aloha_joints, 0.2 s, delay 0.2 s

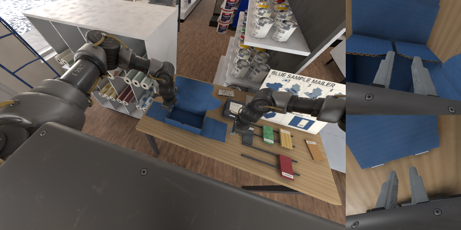R joints 85 28 -118 96 -60 -8 74, 496 -228 40, 1 0 -100, 99 -12 1, 19. L joints 87 23 -114 100 -63 -18 73, 524 172 78, 19 -1 -98, 98 -5 19, 28. Torso joints 822. Base. Camera 110 20 684, 51 17 -85, 31 -95 0
[1.518, 0.402, -1.987, 1.753, -1.092, -0.309, 1.268, 0.26, 1.482, 0.483, -2.058, 1.673, -1.049, -0.132, 1.293, 0.17, 0.822, 0.000, 0.000, 0.000]

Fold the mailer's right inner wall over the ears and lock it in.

[1.492, 0.397, -1.997, 1.704, -1.069, -0.293, 1.226, 0.29, 1.449, 0.465, -2.062, 1.622, -1.034, -0.131, 1.274, 0.17, 0.821, 0.000, 0.000, 0.000]
